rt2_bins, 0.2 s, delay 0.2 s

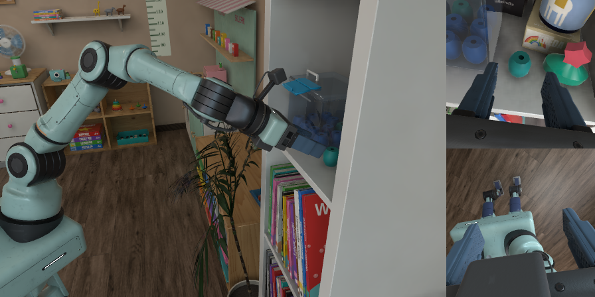R 285 -174 166, 0 0 -100, 0 -100 0, 94. L 601 410 57, 61 61 -50, 70 -71 0, 51. Camera 784 -187 359, -49 74 -45, 84 54 -3

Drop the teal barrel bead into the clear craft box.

0 128 128 128 128 128 128 0 137 137 120 128 128 128 140
